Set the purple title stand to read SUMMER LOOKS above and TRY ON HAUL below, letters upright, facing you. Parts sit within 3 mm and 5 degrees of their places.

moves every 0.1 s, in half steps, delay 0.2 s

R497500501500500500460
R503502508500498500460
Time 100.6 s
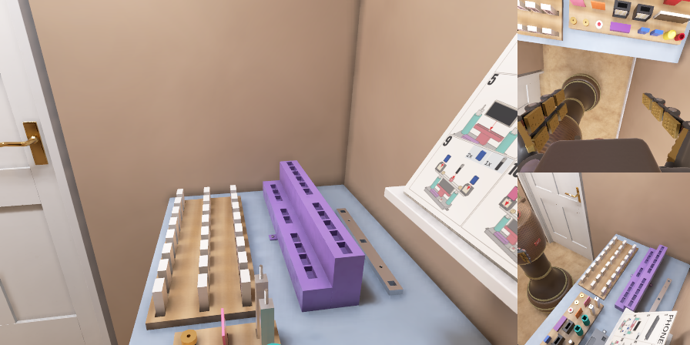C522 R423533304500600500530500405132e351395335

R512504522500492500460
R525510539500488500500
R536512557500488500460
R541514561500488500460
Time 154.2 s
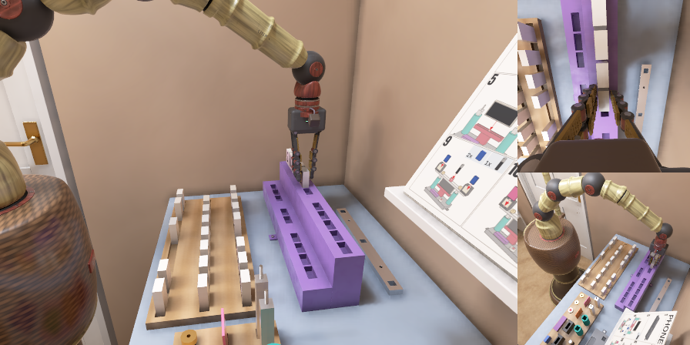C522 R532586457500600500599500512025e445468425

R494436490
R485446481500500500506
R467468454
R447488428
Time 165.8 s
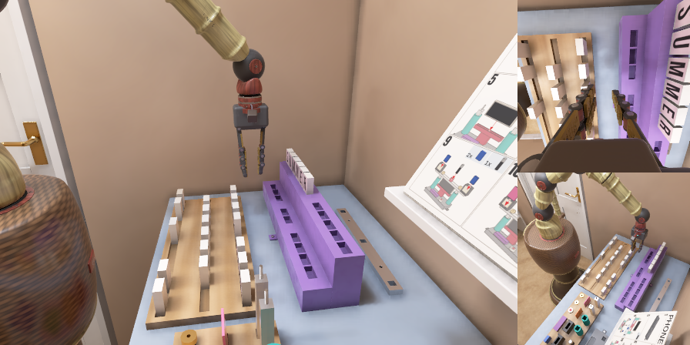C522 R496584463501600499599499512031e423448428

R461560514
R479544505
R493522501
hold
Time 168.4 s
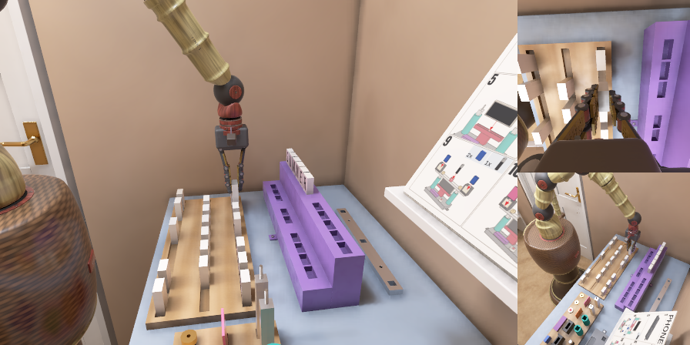C522 R482600469501600501599499512017e422451432

R582448432
R589460426
R591470423
R592480421
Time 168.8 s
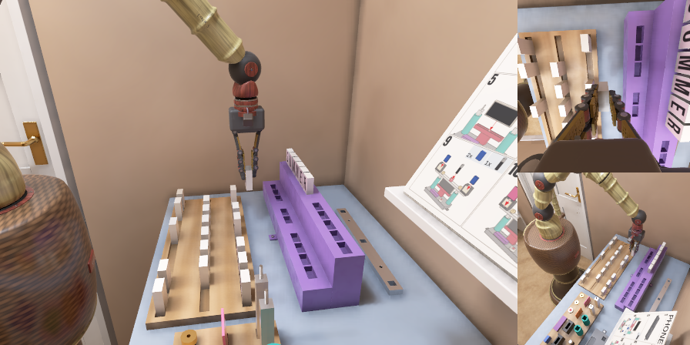C522 R495584458500600501599500512017e423447424

R592484421
R593486422
R593490422
R590496424
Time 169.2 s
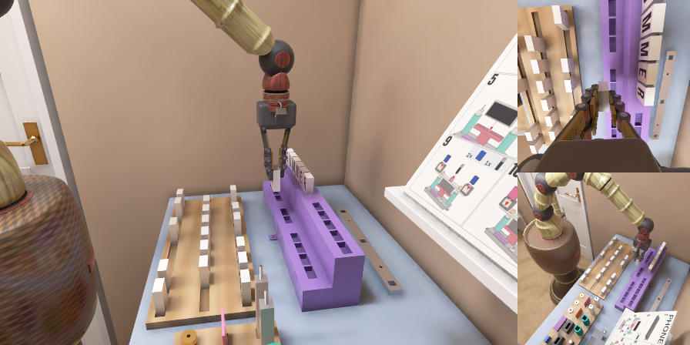C522 R513579443499600501599501512017e432450417

R582506432
R557516450
R532522472
R510518489
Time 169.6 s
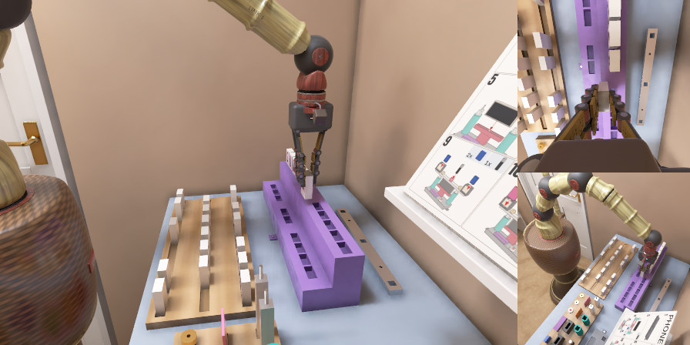C522 R532578428499600501599501512017e442458410

hold
R497502501500500500500
hold
hold
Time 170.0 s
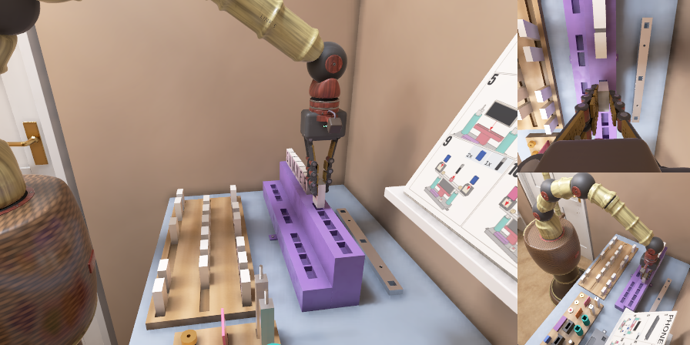C522 R536581424500600501599500512017e445462409

R497504501
R496506500
R496510500
R498512499
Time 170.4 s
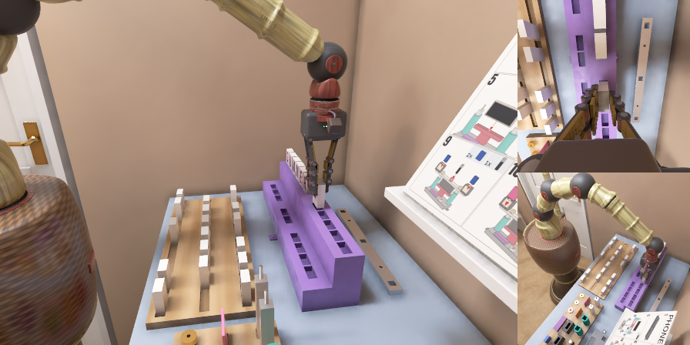C522 R536581424500600501599500512017e445462409

R498514499
R498516499
R498516499
R498514499
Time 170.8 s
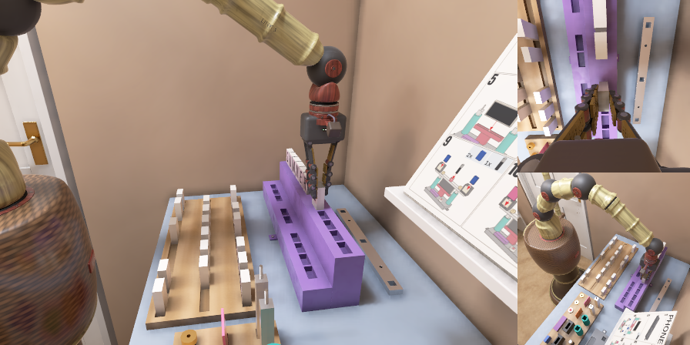C522 R536583424500600501599500512017e446463409

hold
hold
R498502499500500500510
R498502499500500500508
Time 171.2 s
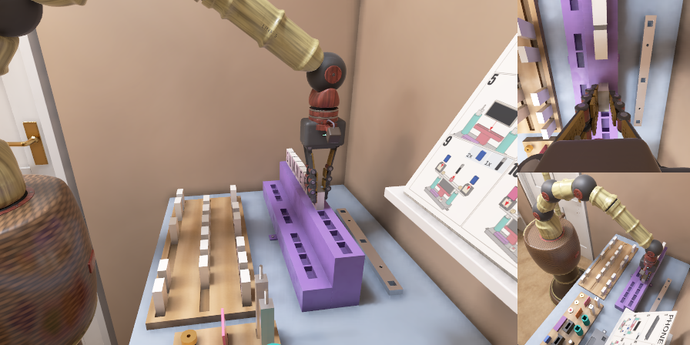C522 R536586424500600501599500512017e447464409

hold
hold
hold
hold
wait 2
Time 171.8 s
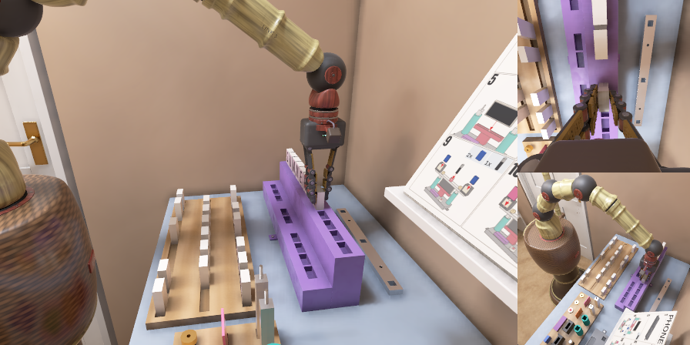C522 R536586424500600501599500512024e447464409

hold
R498476499
R497452501
R494438504
R480450508499500502506
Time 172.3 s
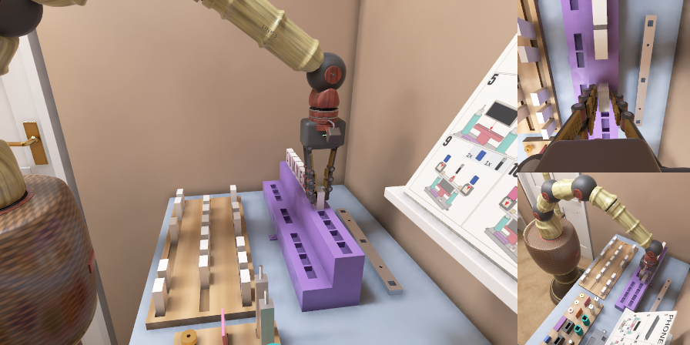C522 R536585424499600501599501512025e447464409

R455472522
R429494538
R408516550500500500500
R404524552
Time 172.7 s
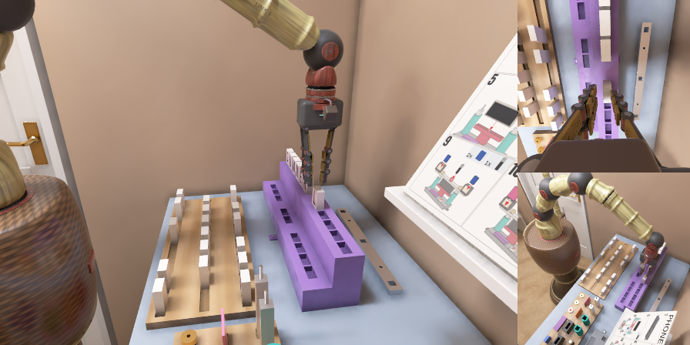C522 R533575426500600500599500512025e441457409

R402532551
R404534552
R404536552
R407540551
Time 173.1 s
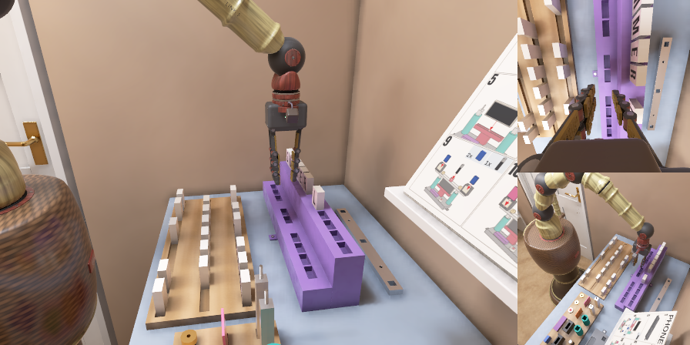C522 R514579437500600500599500512031e432450414

R409548548
R414554546
R424560540
R439562532
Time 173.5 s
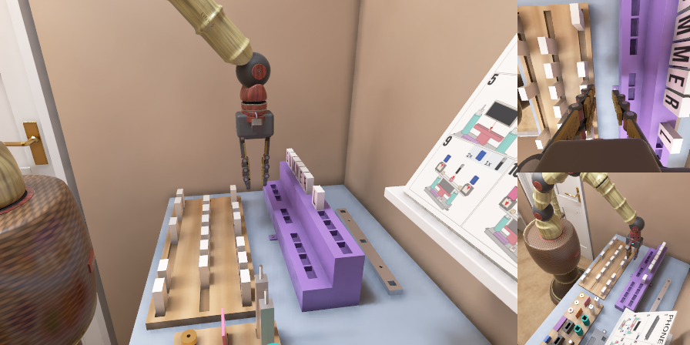C522 R496587447500600500599500512031e424447420

R461556519500500500500
R480544508
R495524502
hold
